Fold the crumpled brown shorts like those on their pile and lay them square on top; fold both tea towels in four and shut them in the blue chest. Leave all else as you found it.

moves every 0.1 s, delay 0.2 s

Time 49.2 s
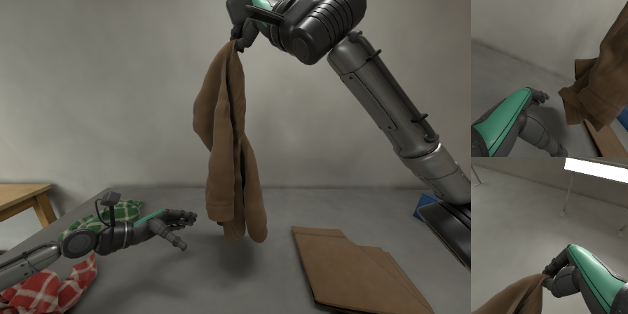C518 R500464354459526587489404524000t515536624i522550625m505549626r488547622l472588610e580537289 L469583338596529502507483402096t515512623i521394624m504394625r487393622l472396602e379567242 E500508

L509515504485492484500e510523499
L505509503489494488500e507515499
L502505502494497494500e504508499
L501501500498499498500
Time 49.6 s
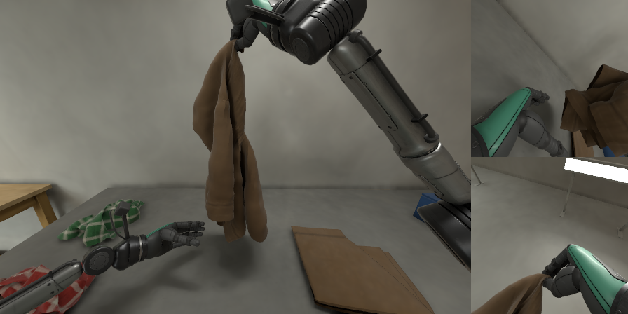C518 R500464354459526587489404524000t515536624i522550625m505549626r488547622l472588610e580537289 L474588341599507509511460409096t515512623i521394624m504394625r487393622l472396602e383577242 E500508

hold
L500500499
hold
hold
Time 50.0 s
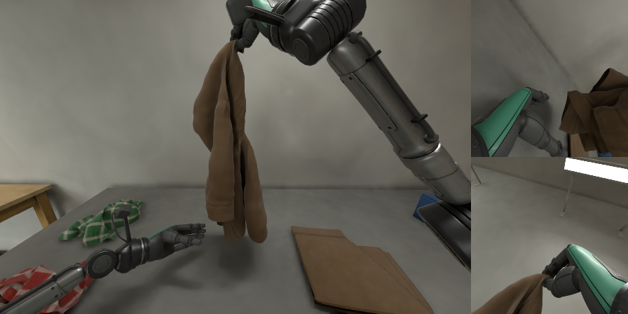C518 R500465354459526587489404524000t515536624i522550625m505549626r488547622l472588610e580537289 L474589341599505510511458410096t515512623i521394624m504394625r487393622l472396602e383577242 E500508

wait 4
L511501501t500499500i500501500m500502500r500502500l500501501
L521502502t500493501i500507501m500507500r500507500l500505503
L528502503t500491501i500508501m500506500r500507500l500506503
L527502503t500488503i500509502m500505500r500509500l500507504
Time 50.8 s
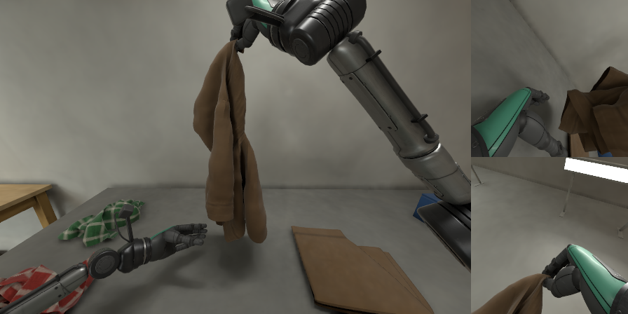C518 R500464354459526587489404524000t515536624i522550625m505549626r488547622l472588610e580537289 L478589342599505510511458410096t515510624i521397625m504396625r488396622l472397603e385579244 E500508

L527502503t500497500i500502500r500502500l501500500
L525502503500499500500t500495500i500506500m500507500r500505500l500502501
L520501503t500493499i500508499m500511500r500505500l500506503
L514501502t500493501i500503500m500503500r500506500l500506503
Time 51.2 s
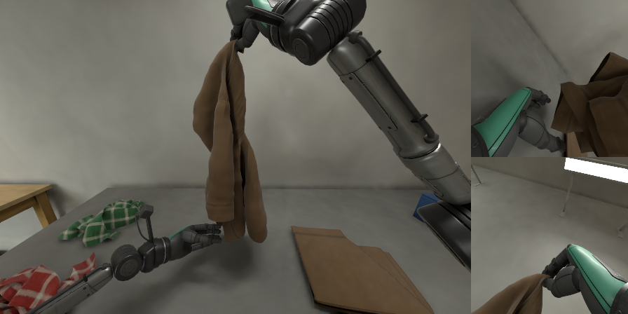C518 R500464354459526587489404524000t515536624i522550625m505549626r488547622l472588610e580537289 L489590343599505510511458410082t515501625i521405626m504402625r488403622l472402605e391584249 E500508

L510501501t501479500i500510501m500506500r500507500l500506502
L510500500t500499500i500502500r500504500l501500500
L510500500t500495499i500505500m500504500r500505500l500503501
L510500500t501482496i500513498m500509499r500508500l500506500
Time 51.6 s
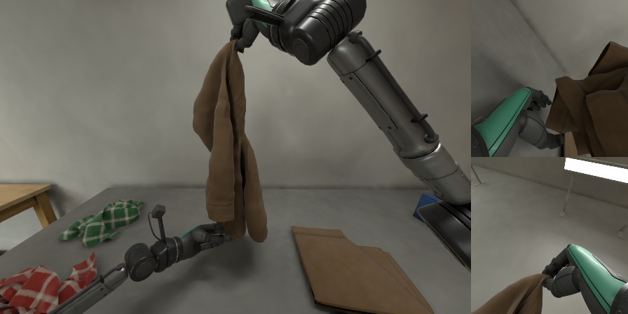C518 R500464354459526587489404524000t515536624i522550625m505549626r488547622l472588610e580537289 L494591344599505510511458410057t516485625i521415626m504411625r488411622l473411609e395588251 E500508

L506500500t499505499i500498499m500501500r500501500l500501500
Lt499510500i500495500m500499500r500498500
hold
Lt500496500i500505500m500504500r500504500l500504500
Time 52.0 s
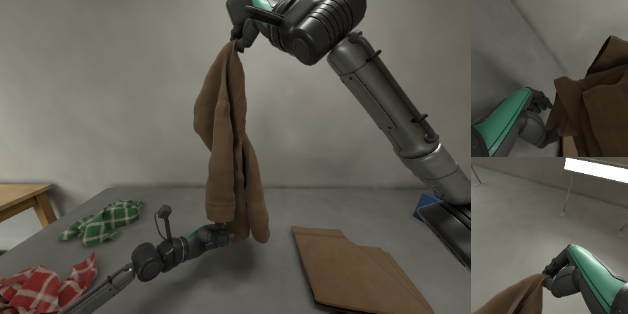C518 R500464354459526587489404524000t515536624i522550625m505549626r488547622l472588610e580537289 L496591344599505510511458410057t515487624i521416625m504414625r488414622l473412609e397589252 E500508

Lt500496500i500504500l500506500
Lt500496500i500504500m500505500r500505500l500506500
Lt500496500i500505500m500505500r500505500l500505500
Lm500505500r500505500l500506500
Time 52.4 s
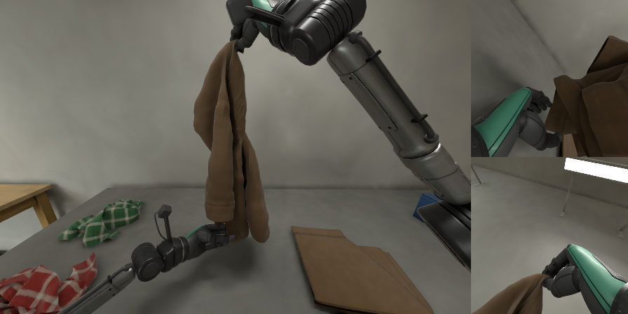C518 R500464354459526587489404524000t515536624i522550625m505549626r488547622l472588610e580537289 L496591344599505510511458410054t515487625i521418626m504418625r488418622l473417609e397589252 E500508

Li500505500m500505500r500505500l500506500
Lt500496500i500505500m500505500r500505500l500506500
Lt500496500i500505500m500505500r500505500l500506500
Lt500496500i500505500m500505500r500505500l500505500
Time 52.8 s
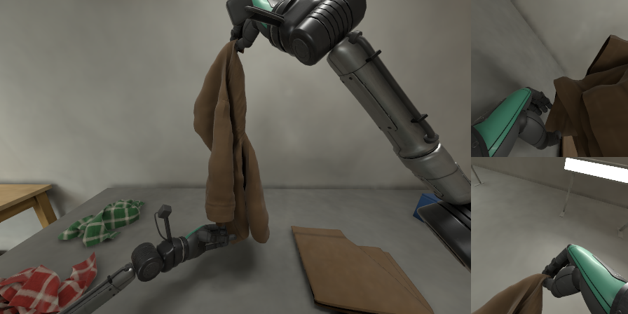C518 R500464354459526587489404524000t515536624i522550625m505549626r488547622l472588610e580537289 L496591344599505510511458410044t515483625i521424626m504424625r488424622l473424609e397589252 E500508

Lt500495500i500505500m500505500r500505500l500505500
Lt500495500i500505500m500505500r500505500l500505500
Lt500495500i500505500m500505500r500505500l500505500
Lt500495500i500506500m500505500r500505500l500505500
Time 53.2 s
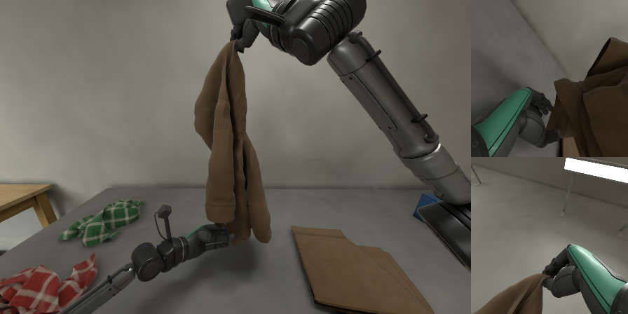C518 R500464354459526587489404524000t515536624i522550625m505549626r488547622l472588610e580537289 L496591344599505510511458410032t515478625i521430626m504430625r488430622l473431609e397589252 E500508

Lt500495500i500506500m500505500r500505500l500505500
Lt500494500i500506500m500505500r500505500l500505500
Lt500494500i500506500m500505500r500505500l500505500
Lt500495500i500506500m500505500r500505500l500505500
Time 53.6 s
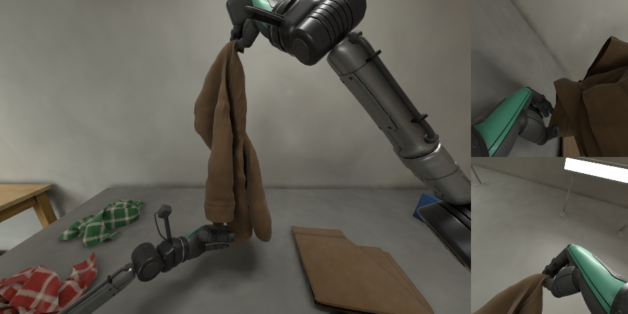C518 R500464354459526587489404524000t515536624i522550625m505549626r488547622l472588610e580537289 L496591344599505510511458410020t515472625i521437626m504436625r488436622l472437609e397589252 E500508

Lt500494500i500506500m500505500r500505500l500505500
Lt500494500i500506500m500505500r500505500l500505500
Lt500494500i500506500m500505500r500505500l500505500
Lt500494499i500507499m500505500r500505500l500505500
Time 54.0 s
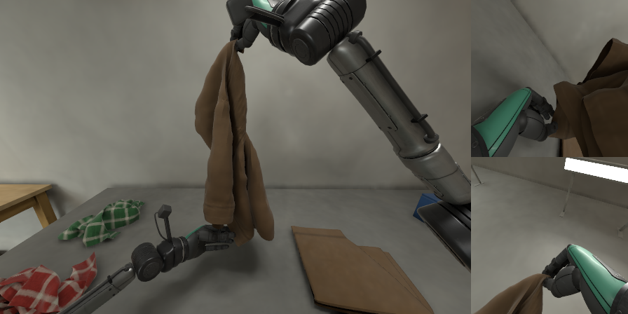C518 R500464354459526587489404524000t515536624i522550625m505549626r488547622l472588610e580537289 L496591344599505510511458410006t515465625i521445626m504443625r488442622l472443609e397589252 E500508

Lt500494500i500507499m500505500r500505500l500505500
Lt500493500i500506498m500505500r500505500l500505500
Lt500492499m500505500r500506500
Lt500494498i500504499m500501500
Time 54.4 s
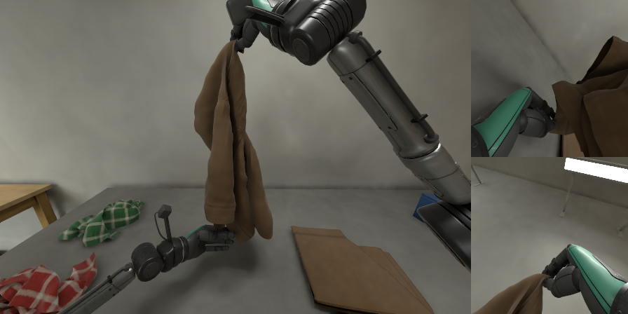C518 R500464354459526587489404524000t515536624i522550625m505549626r488547622l472588610e580537289 L496591344599505510511458410000t515462626i521449626m504449626r488449622l472449609e397589252 E500508

Lt502479492i499511496m500504498
Lt505465484i497518492m500507496
Lt507456476i496523488m501510494
Lt507459477
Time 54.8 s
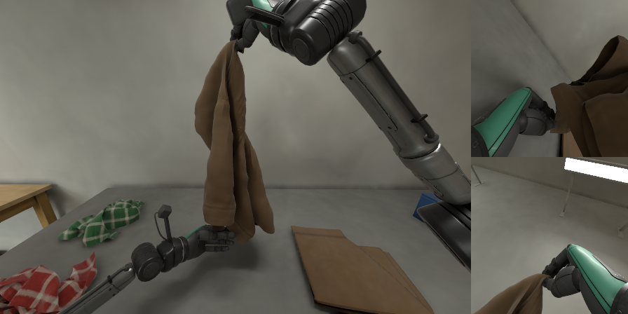C518 R500464354459526587489404524000t515536624i522550625m505549626r488547622l472588610e580537289 L496591344599505510511458410000t514459625i523451625m504453624r488453622l472451609e397589252 E500508

hold
hold
hold
hold
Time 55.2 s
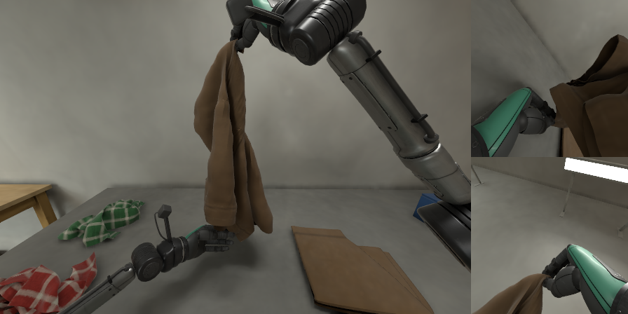C518 R500464354459526587489404524000t515536624i522550625m505549626r488547622l472588610e580537289 L496591344599505510511458410000t514455624i523451625m508450625r488453622l472451609e397589252 E500508

hold
hold
hold
hold
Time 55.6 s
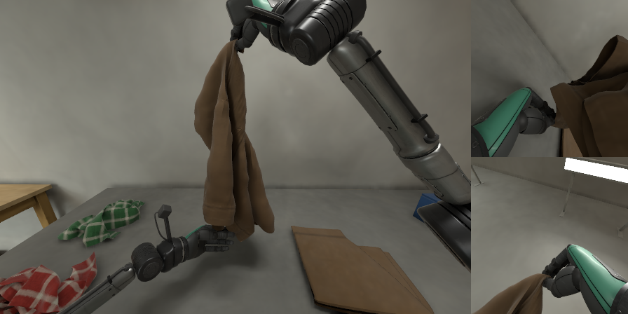C518 R500464354459526587489404524000t515536624i522550625m505549626r488547622l472588610e580537289 L496591344599505510511458410000t514455624i523451625m508450625r488453622l472451609e397589252 E500508

hold
hold
hold
hold
hold
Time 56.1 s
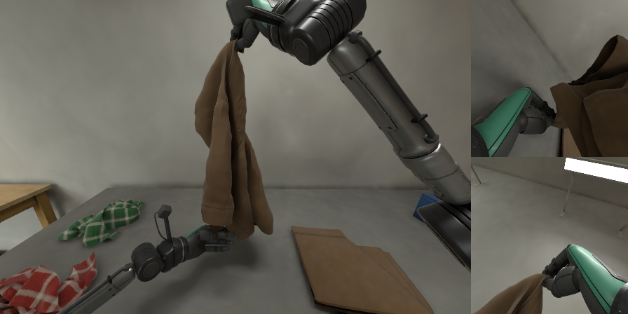C518 R500464354459526587489404524000t515536624i522550625m505549626r488547622l472588610e580537289 L496591344599505510511458410000t514455624i523451625m508450625r488453622l472451609e397589252 E500508

hold
hold
hold
hold
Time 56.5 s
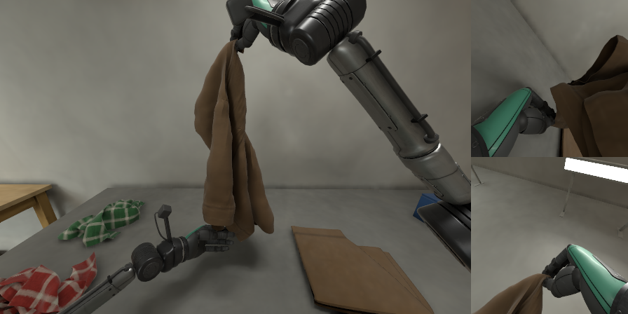C518 R500464354459526587489404524000t515536624i522550625m505549626r488547622l472588610e580537289 L496591344599505510511458410000t514455624i523451625m508450625r488453622l472451609e397589252 E500508

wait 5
R504500499 L492495500
R510501499 L483490500
R517502499 L473483500
R521503499 L466479500e475474492
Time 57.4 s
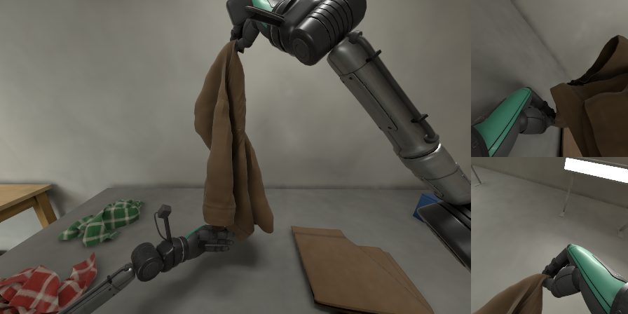C518 R501465354459526587489404524000t515536624i522550625m505549626r488547622l472588610e582538288 L494590344599505510512458410000t514455624i523451625m508450625r488453622l472451609e395587251 E500508

R523504499e521506491 L462475500
R523506499 L462474500
R524507499 L464472501
R524508499 L466470501501501501500
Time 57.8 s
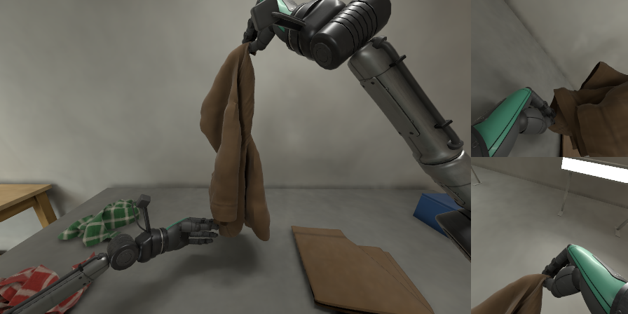C518 R510466354459526587489403524000t515536624i522550625m505549626r488547622l472588610e589540285 L481581344599505511512458410000t514455624i523451625m508450625r488453622l472451609e385577247 E500508

R523509499499500499500 L473470501505501505500
R521510499 L479471501508500509500
R520511499498499499500 L483472501511499512500
R520512500497498499500 L484472501512500513500
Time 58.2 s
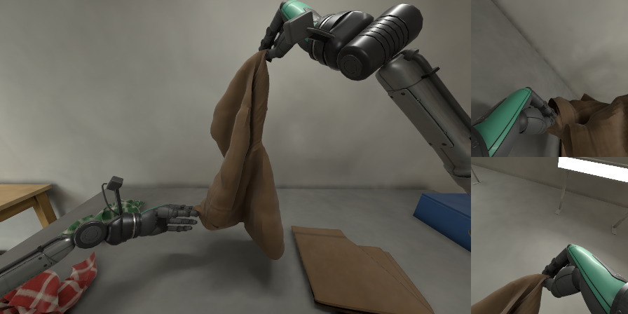C518 R519470354459527587489404524000t515536624i522550626m505549626r488547622l472588610e596544281 L468570345599509510513462408000t514455624i523451625m508450625r488453622l472451609e380569244 E500508

R519513500 L485473501512500514500
R519515500498499498500 L486474501512500514500
R518516499498499498500 L487474501512499514500
R519517499497498499500e520503481 L488475501512499513500
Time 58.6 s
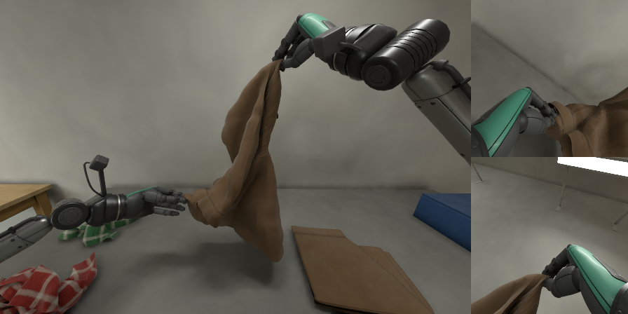C518 R527476354458530586487404527000t515536624i522550626m505549626r488547622l472588610e603546276 L461560345596526514519480404000t513455624i523451625m508449626r488453622l472451609e378563243 E500508

R518518499497498499500 L488475500512500513500
R518519500497499499500 L489474500512500513500
R516519499498499498500 L490474501512500514500
R515520499498499498500 L491474501512499514500
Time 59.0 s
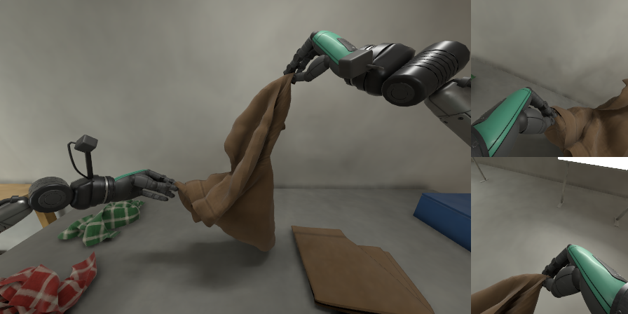C518 R535483354457534584485406530000t515536624i522550626m505549626r488547622l472588610e611548268 L456550346589541520522501402000t513455624i523451625m508449626r488453622l472451609e377559243 E500508

R514520500497498499500 L492474501511499514500
R513521500497498499500 L493473501511500513500
R511521500497498499500 L495472501512500513500
R509522499498499499500 L495471501512500513500e501492506
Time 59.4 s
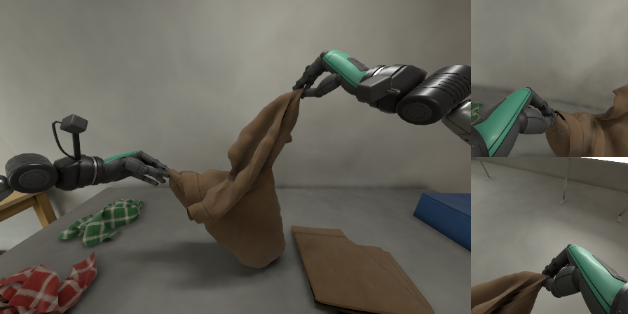C518 R541492354456537582483407533000t515536624i522550626m505549626r488547622l472588610e616550261 L452540347580553528521520404000t513455624i523451625m508449626r488453622l472451609e377556245 E500508

R507522499498499499500 L497470500512499514500
R506522499498499498500 L498469500512499513500
R504522500497498498500 L500467500512500512500
R502523500497498499500 L500464501511500510500
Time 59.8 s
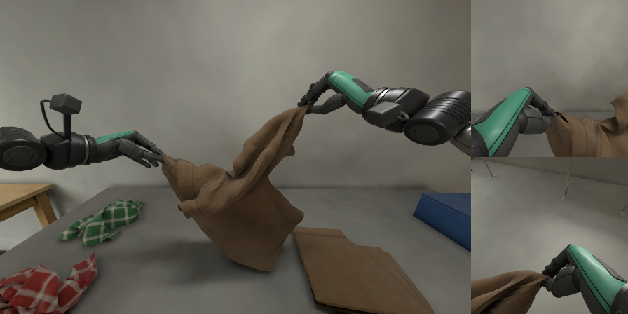C518 R544501354455540580481408535000t515536624i522550626m505549626r488547622l472588610e620552255 L450529348568562539515540409000t513455624i523451625m508449626r488453622l472451609e378554248 E500508

R500525500498498499500 L502460502511500506500
R499526499498498499500 L504457502510500502500
R498526498498498499500 L507456502509500500500
R498526497498498499500 L509456501509500500500
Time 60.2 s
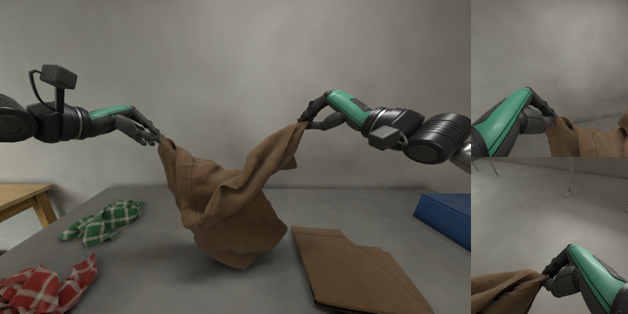C518 R545511354454543577478410537000t515536624i522550626m505549626r488547622l472588610e621553251 L450514349561563549510555417000t513455624i523451625m508449626r488453622l472451609e381552256 E500508

R497526498498498499500 L511456501509499500500t507464479
R496525497498498499500 L512456501508499499500
R495524497498498499500 L514456502507500499500
R494523497499498499500 L515457502507500500500e517480521
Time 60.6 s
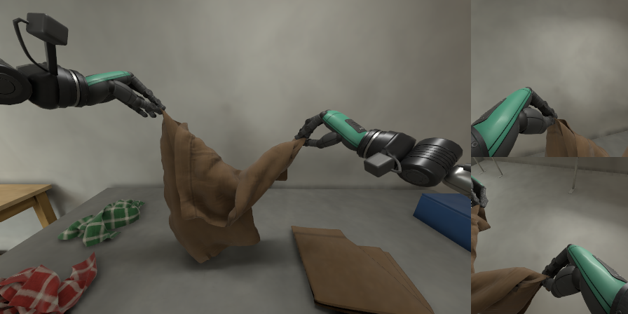C518 R544522354452546575476411539000t515536624i522550626m505549626r488547622l472588610e622555248 L454496350560557556510564424000t513455624i523451625m508449626r488453622l472451609e387548265 E500508

R493523498499498499500 L515457501508500500500
R493523497498498499500 L515457501507500499500
R492522497498498499500 L516457501507500499500
R492521497 L517459501507500500500
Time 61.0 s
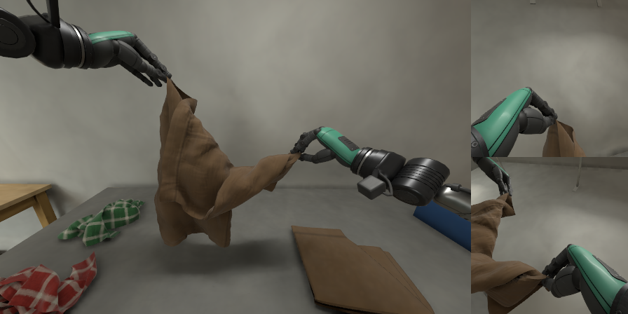C518 R541532353451548573474412540000t515536624i522550626m505549626r488547622l472588610e622558246 L460479351560551561510571431000t513455624i522451625m508449626r488453622l472451609e394540273 E500508

R492518498499499499500 L514466501506500500500
R494513498499499499500 L510475501504500500500
R496506499 L505486500
hold
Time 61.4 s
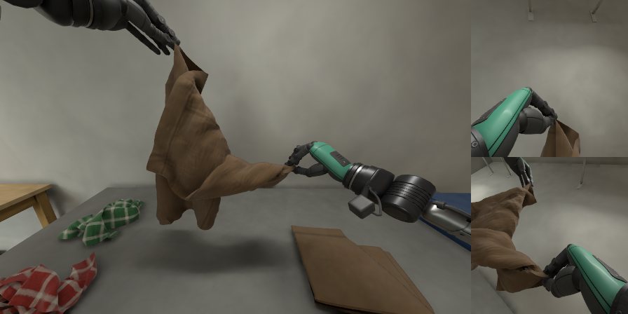C518 R538540352451550571472413541000t515536624i522550625m505549626r488547622l472588610e621562246 L466464352561546565510576436000t513455624i522451625m508448626r488453622l472451609e402532279 E500508

R500500499
hold
hold
hold
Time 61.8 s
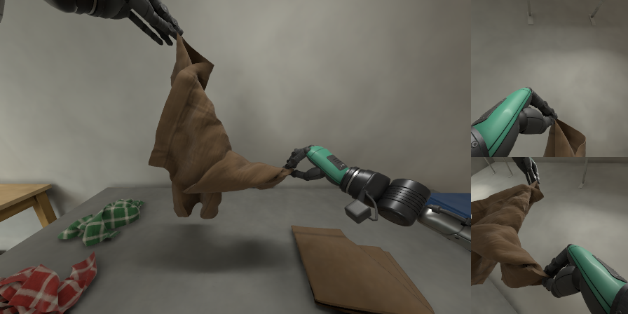C518 R538541352450550571471414541000t515536624i522550625m505549626r488547622l472588610e622562246 L467461352560546565510577437000t513455624i522451625m508448626r488453622l472451609e403531279 E500508

hold
hold
R488506500
R476513500
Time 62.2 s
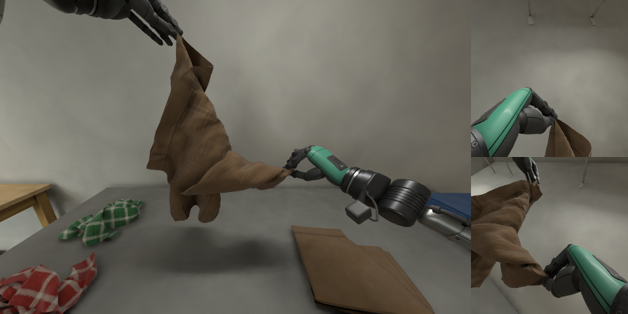C518 R538541352450550571471414541000t515536624i522550625m505549626r488547622l472588610e622562246 L467461352560546565510577437000t513455624i522451625m508448626r488453622l472451609e403531279 E500508

R469518500
R472517500t505538480
R482511499t503527488i498488494m500497496r499507501l500498500
R493504499t500503497i500509501m499512500r498518501l500493500
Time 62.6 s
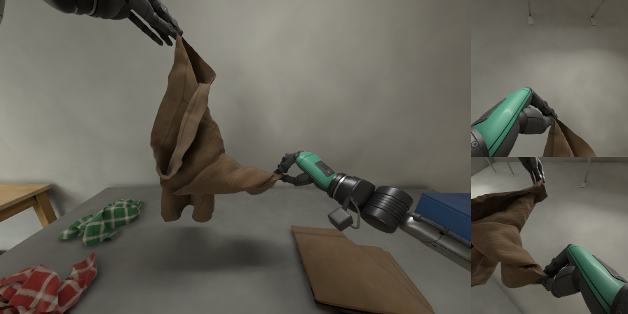C518 R529547352450551571471414542000t515536624i522550625m505549626r488547622l472588610e615573251 L467462352560546565510577437000t513455624i522451625m508448626r488453622l472451609e403531279 E500508

Rt500485500i499521500m499522500r498527501l500492500
Rt500479501i500524499m500520500r500517500l500494499
Rm500515500r501507499l500499499
Rt500492500i500507499r501504499l501498499
